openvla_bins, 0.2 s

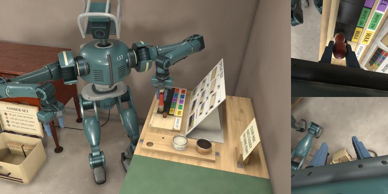R -410 147 1084, -2 83 56, -52 47 -71, 60. L 87 2 1288, 0 83 56, 97 13 -19, 29. Base. Camera 845, 1 -83 -56

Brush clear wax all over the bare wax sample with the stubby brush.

128 128 128 128 128 128 140 143 130 125 128 128 128 0 128 128 128
